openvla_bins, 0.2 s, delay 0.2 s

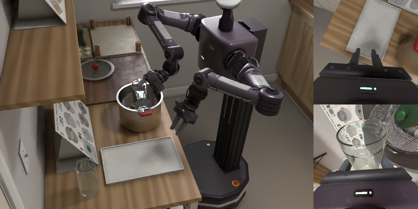R -82 -46 1671, -73 66 -16, 48 67 56, 76. L 86 116 1574, -46 83 33, -52 -55 65, 34. Base. Camera 1263, 1 -77 -64

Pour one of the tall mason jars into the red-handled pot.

125 123 128 112 143 125 152 128 128 128 128 128 128 79 128 128 128
